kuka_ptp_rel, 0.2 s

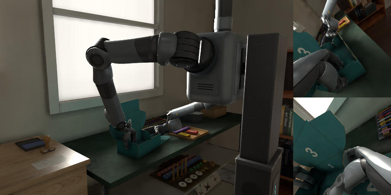R joints 19 39 -34 63 140 -47 -18, 542 -145 846, -15 97 -20, 98 11 -17, 96, tips 35 -31 113, 31 120 116, 6 117 123, -12 33 67. L joints 85 43 -133 96 43 9 33, 493 55 853, 1 0 -100, -14 99 -1, 18, tips 17 -32 122, 25 -66 124, 6 -67 123, -13 -42 60. Torso joints 769. Base. Camera -291 869 1296, 63 -76 -16, -77 -63 0

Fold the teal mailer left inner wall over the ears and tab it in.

L: GRIP(2.7)
L: SET_thumb({thumb_x -0.1, thumb_y -3.2, thumb_z -1.2})
L: SET_index({index_x -0.1, index_y 1.8, index_z -0.8})
L: SET_middle({middle_x 0.0, middle_y 2.2, middle_z -0.8})
